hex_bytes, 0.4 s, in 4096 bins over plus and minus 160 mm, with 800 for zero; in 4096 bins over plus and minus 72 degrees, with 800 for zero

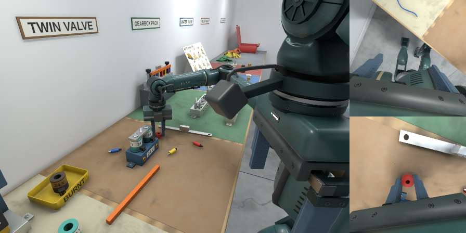R -66 432 703, 1 100 1, 99 -1 12, 27. L 125 195 177, 0 100 0, 3 0 100, 110. Base. Camera 453, 0 45 89, 100 0 0

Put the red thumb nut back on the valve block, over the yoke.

801800795800800800D8F800800800800800800000800800800
